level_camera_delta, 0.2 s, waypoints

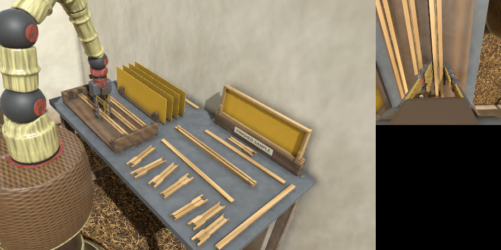R -343 855 1262, 0 100 0, -74 0 -67, 34. Base. Camera 895, 5 58 82, 100 -8 0

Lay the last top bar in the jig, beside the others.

R500500500500500500505 B500500500
